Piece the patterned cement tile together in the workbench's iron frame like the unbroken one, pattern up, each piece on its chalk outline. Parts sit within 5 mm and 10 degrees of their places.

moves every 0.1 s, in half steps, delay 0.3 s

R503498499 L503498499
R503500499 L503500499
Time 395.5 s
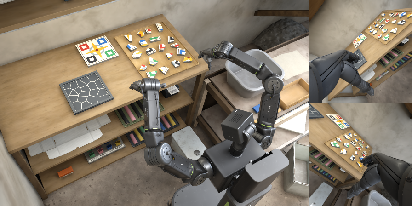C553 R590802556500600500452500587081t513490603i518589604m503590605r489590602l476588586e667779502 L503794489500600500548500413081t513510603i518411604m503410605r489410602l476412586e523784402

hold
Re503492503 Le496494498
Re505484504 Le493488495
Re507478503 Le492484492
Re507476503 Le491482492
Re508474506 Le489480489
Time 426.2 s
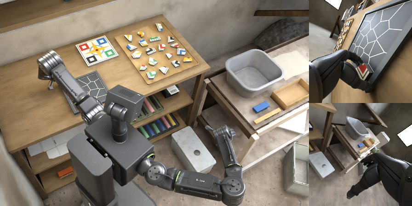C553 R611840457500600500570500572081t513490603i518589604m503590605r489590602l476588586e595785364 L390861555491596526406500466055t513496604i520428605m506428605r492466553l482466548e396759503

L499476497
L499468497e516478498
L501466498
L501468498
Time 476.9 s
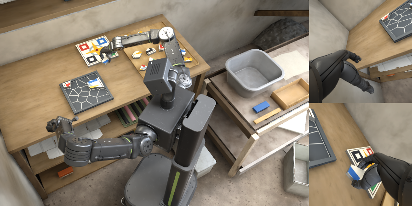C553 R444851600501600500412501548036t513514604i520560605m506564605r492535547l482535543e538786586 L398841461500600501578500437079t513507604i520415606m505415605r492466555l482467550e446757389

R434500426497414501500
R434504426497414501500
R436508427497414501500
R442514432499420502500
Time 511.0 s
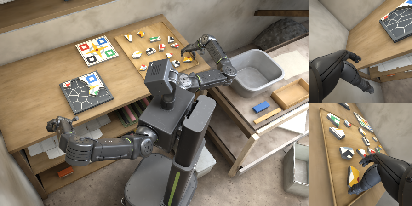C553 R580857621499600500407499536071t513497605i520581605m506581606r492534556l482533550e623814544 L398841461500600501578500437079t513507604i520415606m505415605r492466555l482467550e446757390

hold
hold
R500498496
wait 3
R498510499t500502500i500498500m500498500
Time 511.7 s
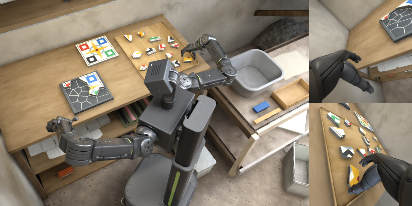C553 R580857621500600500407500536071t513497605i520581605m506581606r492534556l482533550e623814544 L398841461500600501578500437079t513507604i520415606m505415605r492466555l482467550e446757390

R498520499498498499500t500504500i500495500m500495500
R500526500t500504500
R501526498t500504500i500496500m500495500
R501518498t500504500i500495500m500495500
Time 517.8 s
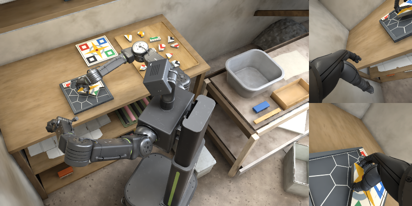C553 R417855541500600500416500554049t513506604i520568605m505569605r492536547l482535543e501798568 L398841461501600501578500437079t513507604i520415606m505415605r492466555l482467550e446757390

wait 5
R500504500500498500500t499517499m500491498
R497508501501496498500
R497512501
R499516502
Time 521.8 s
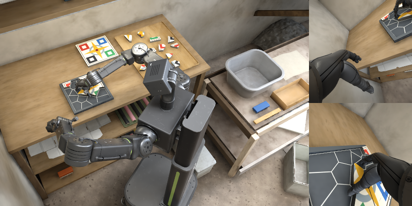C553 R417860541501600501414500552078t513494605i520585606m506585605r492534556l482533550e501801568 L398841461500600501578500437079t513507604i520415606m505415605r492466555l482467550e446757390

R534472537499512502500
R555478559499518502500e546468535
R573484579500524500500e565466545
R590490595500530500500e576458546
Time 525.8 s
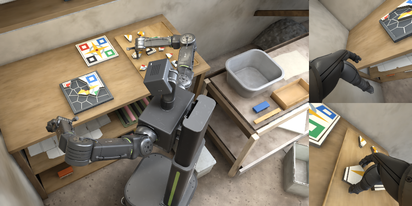C553 R494862629500600500490500600066t513499605i520578606m506578605r492534556l482533550e569798588 L398841461500600501578500437079t513507604i520415606m505415605r492466555l482467550e446757390

Rt500503500i500496500m500495500
Rt500498500i500501500m500498500
Rt500505500i500499500m500498500r500500499
Rt500512500i500496500m500496499r500500498l500500498
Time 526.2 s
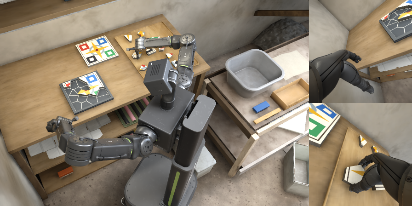C553 R494862629500600500490500600058t513502605i520574606m506572605r492534556l482533550e569798588 L398841461500600501578500437079t513507604i520415606m505415605r492466555l482467550e446757390

Rt501517500i500493500m500494499r500500497
Rl501500498
Ri499492500m500492499r500500498l501500498
Rt500515499r500500498
R501496498r500500498l500500498
R501486498r500500498l500500498
R501474498
R500464496r500500498l500500498
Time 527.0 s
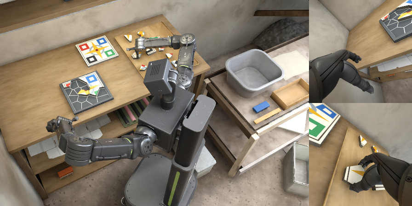C553 R494862629500600500490500600055t513504605i520574606m506571605r492534552l483533547e569798588 L398841461500600501578500437079t513507604i520415606m505415605r492466555l482467550e446757390

R496456489500496500500
R487458475500488500500
R474462458500480500500r500501499l500501499
R457470434500470500500e491486501
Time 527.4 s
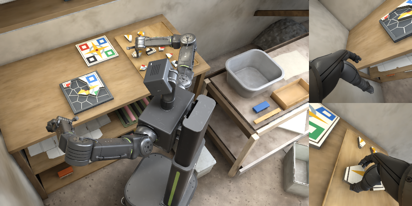C553 R494859629500600500490500600055t513504605i520574606m506571605r492533550l482533545e569798587 L398841461500600501578500437079t513507604i520415606m505415605r492466555l482467550e446757390

R442478412500460500500
R428488393500450500500
R419494378500442500500t501515500r499501499l500501499
R415498372500440500500
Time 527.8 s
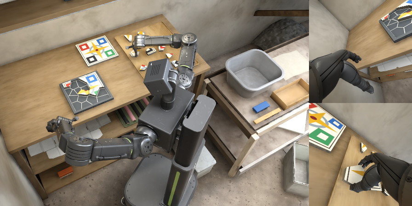C553 R490853622500600500479500598055t513504605i520574606m506571605r492534548l482534544e570796587 L398841461500600501578500437079t513507604i520415606m505415605r492466555l482467550e446757390

R414498372498438499500e437482505
R414500372498438499500e429480504
R414498370497438501500e419484500
R414498370499438502500e416486497
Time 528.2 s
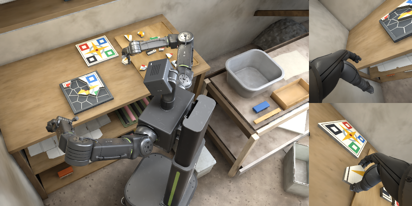C553 R476851602500600501448499586055t513504605i520573606m506570605r491535548l482535543e564794588 L398841461500600501578500437079t513507604i520415606m505415605r492466555l482467550e446757390

R414498370499438502500e410484492
R414500370499438502500
R413500369497438501500
R413504369498438499500
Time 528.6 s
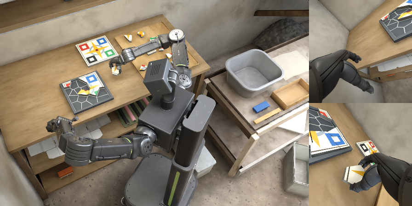C553 R461851578500600501420500560055t513504605i520573606m506570605r491535547l482535543e550791589 L398841461500600501578500437079t513507604i520415606m505415605r492466555l482467550e446757390

R413508373498440499500e389494463
R422512384499444502500e401500462
R431516397499450502500e411504460
R447516416499460502500e432512466
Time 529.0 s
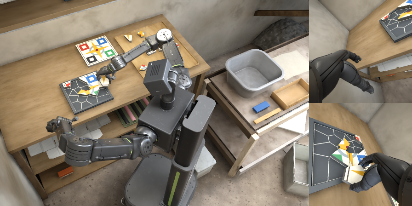C553 R445852555501600501403500525055t513504605i520573606m506570605r491535547l482535543e532789585 L398841461500600501578500437079t513507604i520415606m505415605r492466555l482467550e446757390

R461512440497472501500e447508471
R478506465497484501500
hold
hold
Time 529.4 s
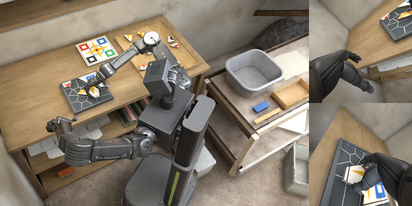C553 R432854536501600501400501494055t513504605i520573606m506570605r491535547l482535543e516789578 L398841461500600501578500437079t513507604i520415606m505415605r492466555l482467550e446757390

hold
R502498501499500502500
hold
hold
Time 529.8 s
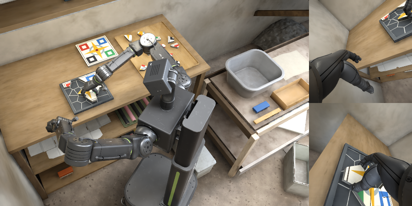C553 R429855532501600500401501487055t513504605i520573606m506570605r491535547l482535543e512790576 L398841461500600501578500437079t513507604i520415606m505415605r492466555l482467550e446757390

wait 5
R504500502
hold
hold
hold
R504500500501498498500
R505504498
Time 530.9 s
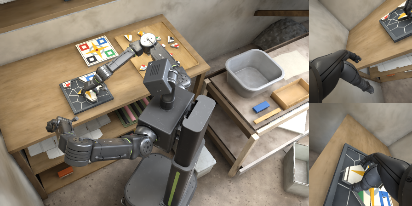C553 R429856532500600500401500487055t513504605i520573606m506570605r491535547l482535543e512790576 L398841461500600501578500437079t513507604i520415606m505415605r492466555l482467550e446757390

R505510498
R504514500
R504512502
R502510501500498500500
R502510501
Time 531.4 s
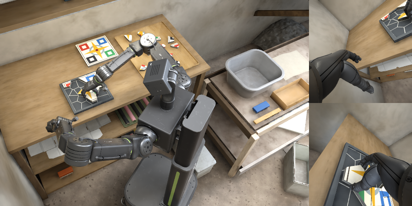C553 R429857532501600501401501486055t513504605i520573606m506570605r491535547l482535543e512791576 L398841461500600501578500437079t513507604i520415606m505415605r492466555l482467550e446757390

R502512501
R502512501
R502508501
hold
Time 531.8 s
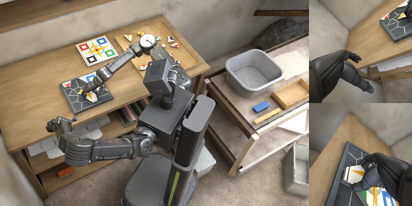C553 R430859532501600500401501485055t513504605i520573606m506570605r491535547l482535543e512792576 L398841461500600501578500437079t513507604i520415606m505415605r492466555l482467550e446757390

hold
R503500499t500511500i499494500m500494499r500501499
Rt500504500i500498500m500498500r500501500
Rt500499500i500501500m500501500r500499500
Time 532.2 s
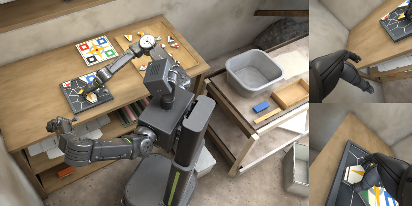C553 R429861532501600501401501485055t513504605i520573606m506570605r491535547l482535543e512793576 L398841461500600501578500437079t513507604i520415606m505415605r492466555l482467550e446757390

Rt500499500i500502500r500499500
Rt500498500i500502500m500502500
Rt500498500i500503500m500503500
Rt500494500i500506500m500508500r500500501l500500501
Rt500489499i500511500m500515500r500498502
Rt500492499r500499505l500499503
Rl501497504
Rr500500503l501498505
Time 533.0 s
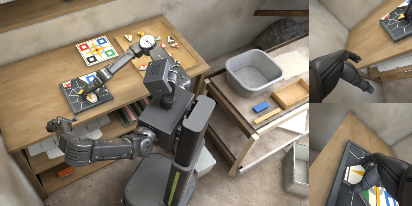C553 R430861532501600501401501485068t513498605i520580606m506577605r491535548l482535543e512793576 L398841461500600501578500437079t513507604i520415606m505415605r492466555l482467550e446757390

Rr500500502l500500503
Rr500500502l500500502
hold
Rr500500502l500500501
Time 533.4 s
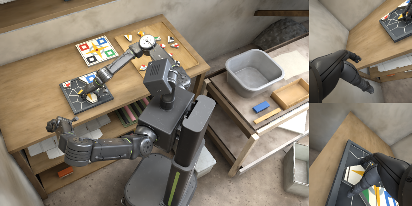C553 R429861532501600501401501485081t513492604i520587605m506588605r492533552l482532548e512793576 L398841461500600501578500437079t513507604i520415606m505415605r492466555l482467550e446757390

hold
R502494501
R504486500l501500501
R504478500
R506470502
R508466508
R518468519
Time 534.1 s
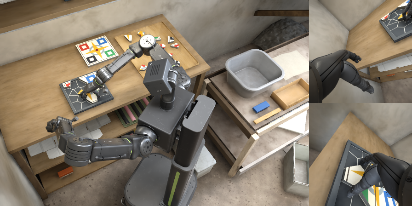C553 R430860532501600501401501485081t513492604i520587605m506588605r492533555l482533550e512793576 L398841461500600501578500437079t513507604i520415606m505415605r492466555l482467550e446757390

R532472533500498500500
R550478556499494502500e566488533
R567482577499492502500e586488537
R582490594500492500500
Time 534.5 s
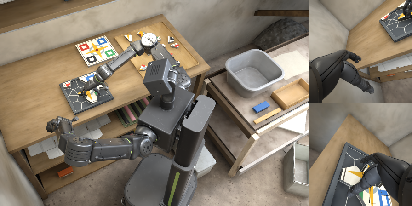C553 R431855533501600501401501485081t513492604i520587605m506588605r492533555l482533550e514790577 L398841461501600501578500437079t513507604i520415606m505415605r492466555l482467550e446757390

R590494604500492500500
R594498610500490500500
R596500611501490498500
R596500611501490498500e619520512
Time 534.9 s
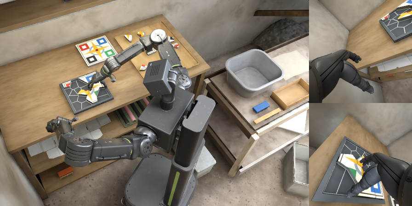C553 R441852546500600500402500481081t513492604i520587605m506588605r492533555l482533550e529788584 L398841461501600501578500437079t513507604i520415606m505415605r492466555l482467550e447757390

R598500612501490498500e608520503
R598500612501490498500e602520496
R596500611501490498500e591524491
R596498611501490498500e580520486
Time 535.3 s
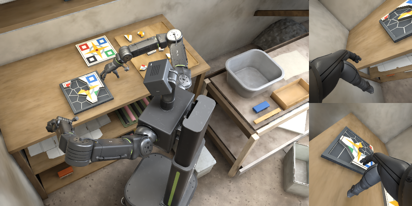C553 R458851566499600501403500475081t513492604i520587605m506588605r492533555l482533550e551792589 L398841461500600501578500437079t513507604i520415606m505415605r492466555l482467550e446757390

R596498611501490498500
R596500611501490498500
R596500611500492500500
R596500611500492500500
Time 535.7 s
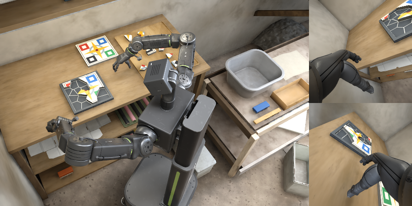C553 R475851586500600501405500469081t513492604i520587605m506588605r492533555l482533550e569796587 L398841461501600501578500437079t513507604i520415606m505415605r492466555l482467550e446757390

R598500612501490498500
R596504611501490498500
R594510610501490498500
R587516601501492498500
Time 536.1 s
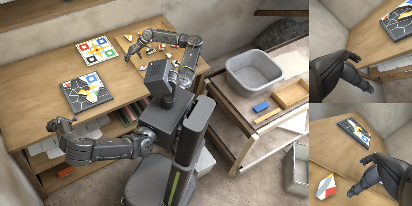C553 R492851607499600500407499464081t513492604i520587605m506588605r492533555l482533550e579799585 L398841461500600501578500437079t513507604i520415606m505415605r492466555l482467550e446757390

R577520590501492498500
R561520570501494498500
R544516549e463498510
R526510526
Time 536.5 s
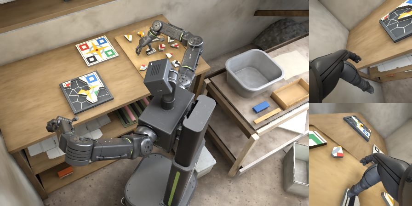C553 R508853627499600500409499458081t513492604i520587605m506588605r492533555l482533550e578799585 L398841461500600501578500437079t513507604i520415606m505415605r492466555l482467550e446757390

R511502511503498499500
hold
R501498498
hold
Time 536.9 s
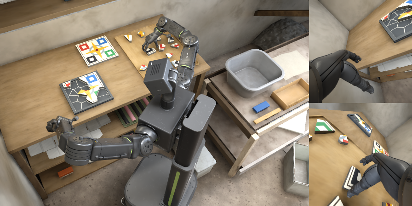C553 R517856637499600500410499456081t513492604i520587605m506588605r492533555l482533550e572799587 L398840462500600501578500437079t513507604i520415606m505415605r492466555l482467550e446757390

R501500498t500505501i500497500m500497500
R498510499t500507501i500495501m500495500
R498522499498500499500i500495500
R498528499t500504500i500495500m500495500
R499526497t500503500m500495500
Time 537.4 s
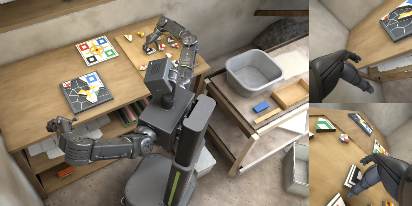C553 R517857638500600501411500455081t513492604i520586605m506587605r492533555l482533550e572799587 L398841461500600501578500437079t513507604i520415606m505415605r492466555l482467550e446757390

R501518498t500503500i500496500m500495500
Rt500503500i500496500m500495500
R502502496t500503500i500496500m500495500
Rt500498500i500496500m500501500
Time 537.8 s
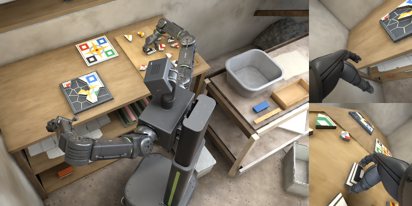C553 R517861638500600499411500455068t513500605i520579605m505581605r492533555l482533550e570801587 L398841461500600501578500437079t513507604i520415606m505415605r492466555l482467550e446757390

Rt500505500i500499500m500498500l500500499
Rt500512501i500497501m500496500r500501498l500500498
Rt501518500i500495500m500492499r500500497
Ri499493500l501500498
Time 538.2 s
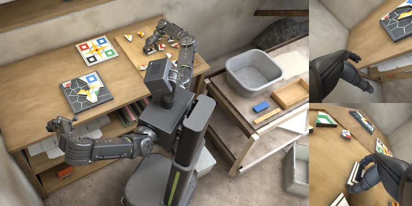C553 R517862638500600500411500455065t513499605i520576605m505578605r492533555l482533550e569801587 L398841461500600501578500437079t513507604i520415606m505415605r492466555l482467550e446757390

R499498497i499492500m500492499r500500498l501500498
Rr500500498
Rr500500498l500500498
R501496498t500515500r500500498l500500498
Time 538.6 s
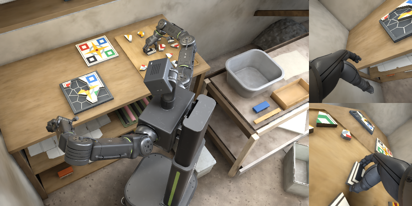C553 R517863638500600500411500455062t513502605i520576605m506577605r492533553l483533548e569801587 L398841461500600501578500437079t513507604i520415606m505415605r492466555l482467550e446757390

R501486498
R501474498r500500498l500500498
R500464496
R496456489500502500500
R482456477500508500500
